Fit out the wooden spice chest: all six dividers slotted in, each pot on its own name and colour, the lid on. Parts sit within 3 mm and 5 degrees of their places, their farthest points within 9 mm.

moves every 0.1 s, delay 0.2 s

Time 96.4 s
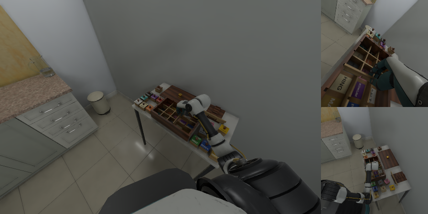C548 R537653370503600505431498572000t515539624i528551624m506554625r490540562l481536558e575624278

R498501501500502500500
R498501500
R499502498500499500500
R499502497499497500500
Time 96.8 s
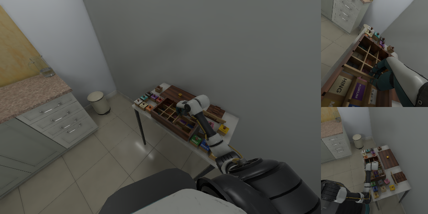C548 R537654371502600505433498575000t514538624i527550624m506554625r490540562l481536558e573625278

R499501497499498500500
R499500498499500501500
R499500499499500501500
R499499500499499501500
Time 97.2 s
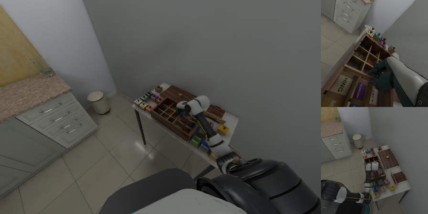C548 R537655370502600504432498573000t514538624i528551624m506554625r490540562l481536558e574625277

hold
R500499500499500501500
hold
hold
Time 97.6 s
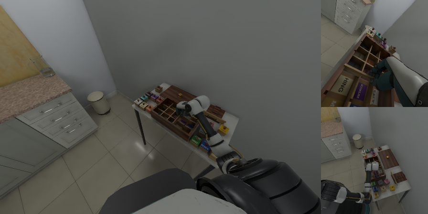C548 R536655370501600503432498573000t515538624i528551624m506554625r490540562l481536558e575624278

hold
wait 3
R499500499501500499500
R499502499502500498500
R499504499503501497500
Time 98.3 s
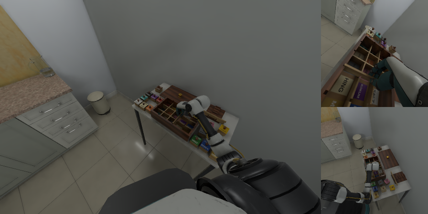C548 R537655370500600503432498573000t515538624i528551624m506554625r490540562l481536558e575624278

R498504499501501499500
R498504499498500501500
R499505499496500503500
R500504500496500504500
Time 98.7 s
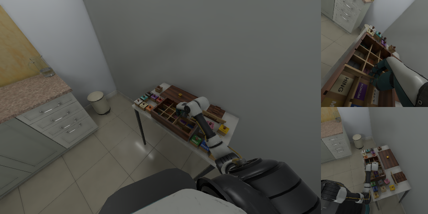C548 R537657370502600504433498574000t514538624i528551624m506554625r490540562l481536558e573626277

R500503501
R500501501
R500500500501500499500
R500500500502500498500
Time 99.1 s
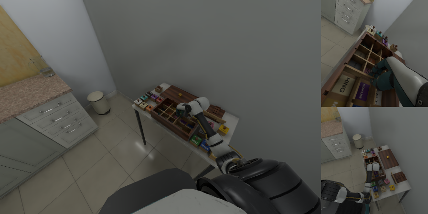C548 R536659370498600500433499574000t514538624i528551624m506554625r490540562l481536558e574625278

R500501499502500498500
R499502499502500498500
R499503499
R499504499
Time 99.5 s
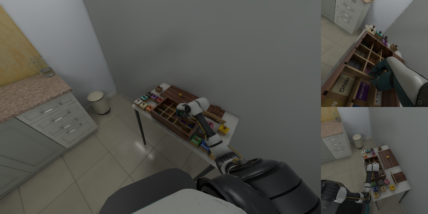C548 R537660371500600502433499574000t515538624i528551624m506554625r490540562l481536558e573626277

R499505499
R499505499
R499506499
R499507500
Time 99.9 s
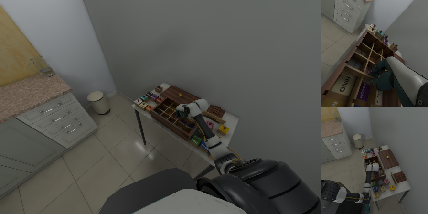C548 R537662371501600503433499574000t515538624i528551624m506554625r490540562l481536558e572626276

R500507500
R500506500
R500505500
hold
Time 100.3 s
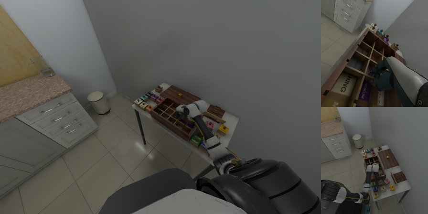C548 R537664371501600503433498574000t515538624i528551624m506554625r490540562l481536558e571627276

R499502499
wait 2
R499500499t502520492i495492496m499491495l500499500
R499498499t500502500i500499500m500499500l500500501
R499497499t500498500i501502500m500502500l500501500
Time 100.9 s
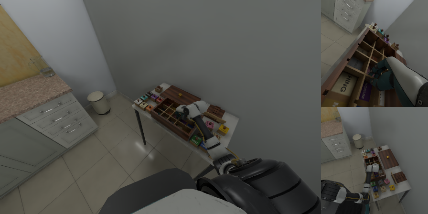C548 R537665371501600503433498574000t514538624i527551624m506554625r490540562l481536558e571627276

Rt500496500i501504500m500504500l501501500
Rt500495499i501508500m500506499r500500501l500501500
Rt501495499i498508500r500500502l500501500
Rt501498500i497505501r500500503l499502501
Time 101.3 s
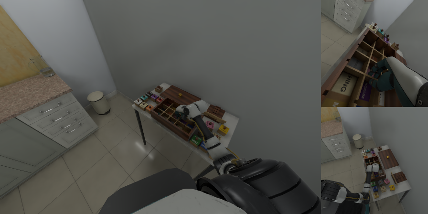C548 R537664370501600503433499574007t514534624i528555624m506558625r490540562l480536558e571627276

R499497500
R499495500i497500501r500500502
R501489500t500501500i498500500r500500502l500501501
R503481500500502500500
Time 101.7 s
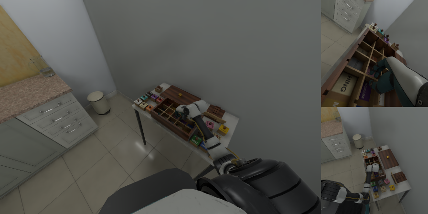C548 R537664371501600503433499574014t515532624i525560625m506561625r490540564l479538559e571627276

R510474500500506500500
R519470501500513500500
R528471502500517500500
R532477503500520500500
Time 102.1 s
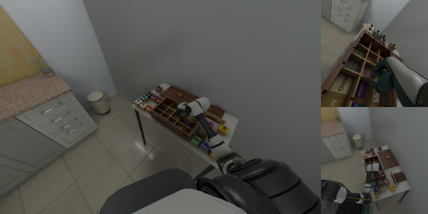C548 R541655371501600503439499579013t515532624i524560625m506561625r490540566l479539560e578624277

R533483503500521500500
R533488503500521500500
R533491503500521500500
R533494503500522500500
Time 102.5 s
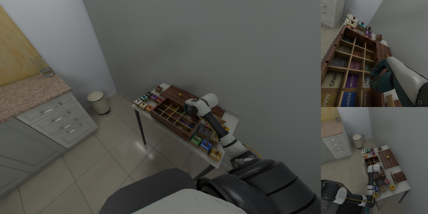C548 R553649372502600502463499593013t515532624i524560625m506561625r490540566l479539560e589617275

R533496503499522500500
R534497503499521500500
R534498503500521500500
R534498503500521500500
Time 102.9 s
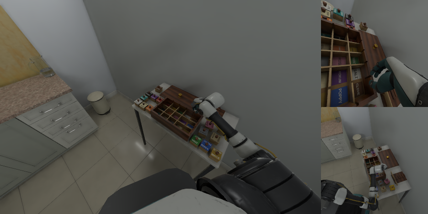C548 R567647374501600501491500600013t515532624i524560625m506561625r490540566l479539560e596610274

R533500503500521500500
R533501503500522500500
R533503503500522500500
R533504503500521500500
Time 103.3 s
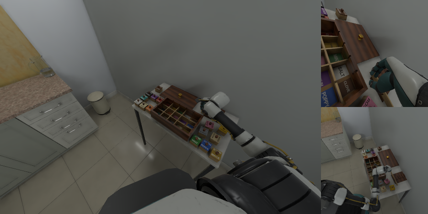C548 R580648375501600500520500598013t515532624i524560625m506561625r490540566l479539560e601606274

R534506503500521500500
R534509503500521500500
R531515503500520500500
R527522503500518500500
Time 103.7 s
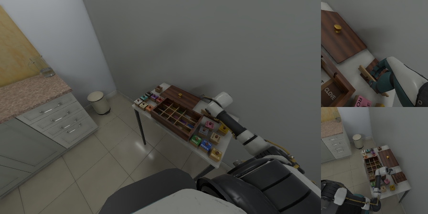C548 R594650376500600500547500588013t515532624i524560625m506561625r490540566l479539560e601606275

R520523501500513500500
R511519500500507499500
R503512500500503499500
R500506500
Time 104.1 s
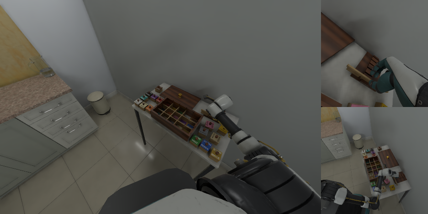C548 R602659377500600499562501578013t515533624i524560625m506561625r490540566l479539560e595610276

R499502499
R500500499
hold
hold
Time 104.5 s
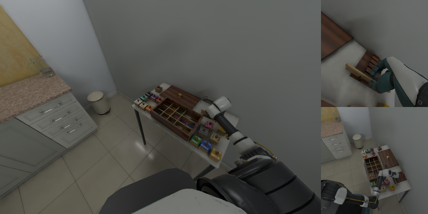C548 R603661377500600499563500578013t515533624i524560625m506561625r490540566l479539560e594612277

hold
R499502499501500500500
R499506499
R499509498
R499508499
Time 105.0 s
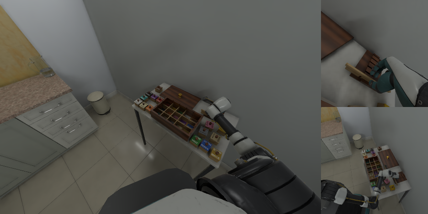C548 R603663377500600500563500578013t515533624i524560625m506561625r490540566l479539560e593612276

R499505499
hold
hold
hold
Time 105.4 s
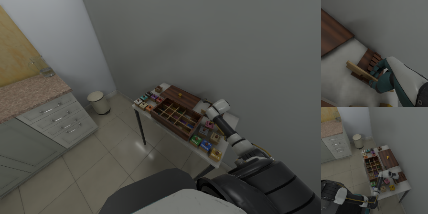C548 R603665377500600500563500578013t515533624i524560625m506561625r490540566l479539560e592614276

Rt500505500i500495500m500496500
R500499500
Ri500495500m500496500
R499499500t500504500i500495500m500496500
Rt500504500i500495500m500496500
Rt500499500i499500500m500496501
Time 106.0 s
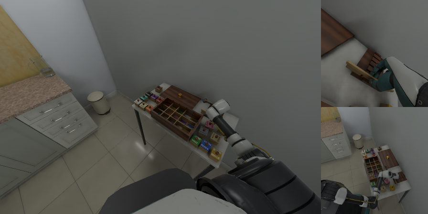C548 R603666377500600500563500578005t515537624i524556626m506557625r490540566l479539560e592614276

Rt500502499i499498499m501500500
Rt502515495i498492497m500495497r500500499l500501498
Rt503528488i497486494m499490493r500500497l501500497
Rt505535482i496482492m498485491l501500497
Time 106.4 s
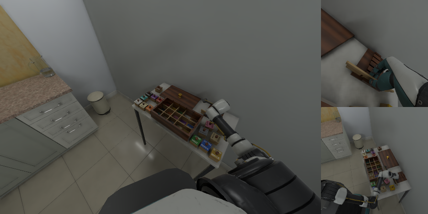C548 R603666377500600500563500578003t515536625i524554626m507555626r490540566l479539560e592614276

Rr500500497l501501497
R499498499l502497501
Ri499482492m496485491l502497501
hold
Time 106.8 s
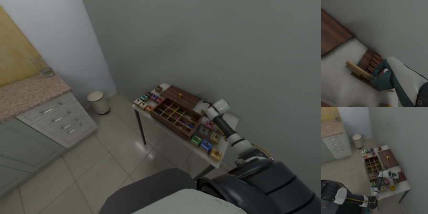C548 R603666377500600500563500578000t515540624i520553625m509554624r490540562l479539556e592614276

Rt505532483l502499501
hold
Rm500485492
hold
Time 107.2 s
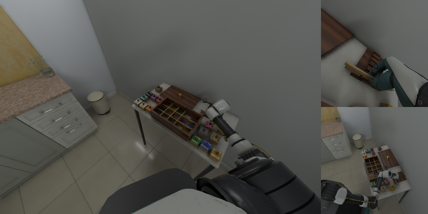C548 R603666377500600500563500578000t516539624i529552625m505554624r490540562l481536558e592614276

hold
hold
hold
hold
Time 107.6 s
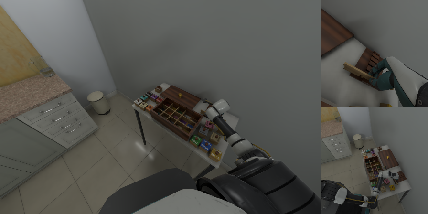C548 R603666377500600500563500578000t516539624i529552625m509554624r490540562l481536558e592614276

hold
R498498500
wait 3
R499496500
R499492500
R498484500500499500500
R496475501500497500500
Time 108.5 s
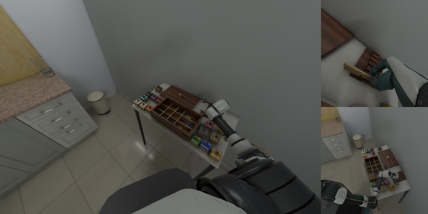C548 R603665377500600500563500578000t516539624i529552625m509554624r490540562l481536558e592614276

R489464502500493500500
R482457504500489500500
R474459505501484500500
R470467505501481500500
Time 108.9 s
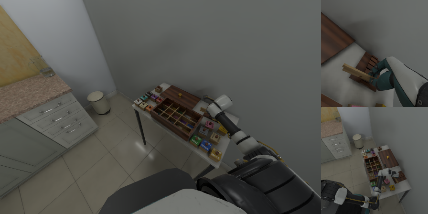C548 R599653378500600500556500583000t516539624i528551625m509554625r490540562l481536558e598608277

R468476504501479500500
R469482503500479500500
R469487501501478500500
R469491499501478500500
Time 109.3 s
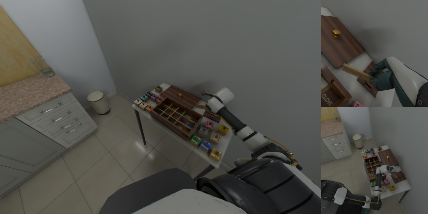C548 R588643380500600502533498595000t516539624i528551625m509554625r490540562l481536558e601604278

R470494496501479500500
R471495495501479500500
R471497493501478500500
R471498491501478500500
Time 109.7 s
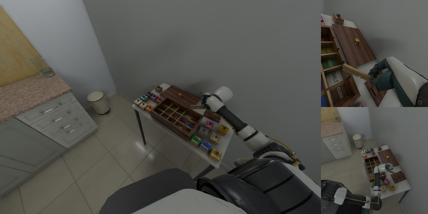C548 R576641379500600503504497600000t516539624i528551625m509554625r490540562l481536558e602603277

R472499489501478501500
R473499488500479501500
R474499486500479501500
R474500484501479501500
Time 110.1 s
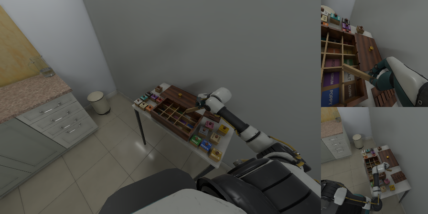C548 R566641375499600504475496597000t516539624i528551625m509554625r490540562l481536558e604601276

R475501481501478501500
R475502480501478501500
R477503479500479500500
R478505479500481501500
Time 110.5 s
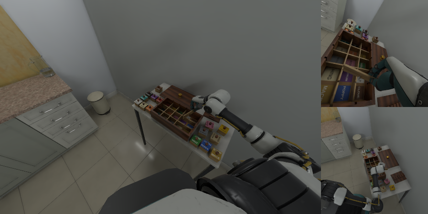C548 R556641368497600504448494585000t516539624i528551625m509554625r490540562l481536558e607597274

R483507482500485501500
R488507487500489501500
R493506492500494500500
R496504496500497500500
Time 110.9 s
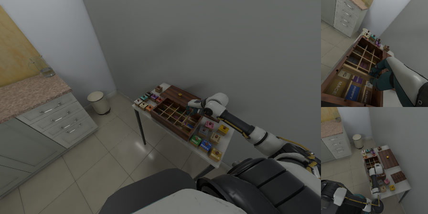C548 R550644362495600504431494572000t516539624i528551625m509554625r490540562l481536558e608596273

hold
R498500500
hold
hold
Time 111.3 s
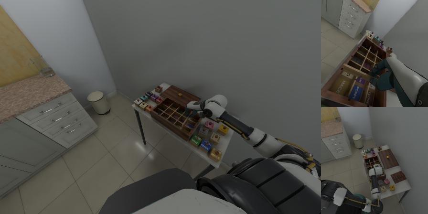C548 R549645361495600504429494570000t516539624i528551625m509554625r490540562l481536558e608597273

hold
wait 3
R500500500500504497500
R501501501500508496500
R500502501500507496500
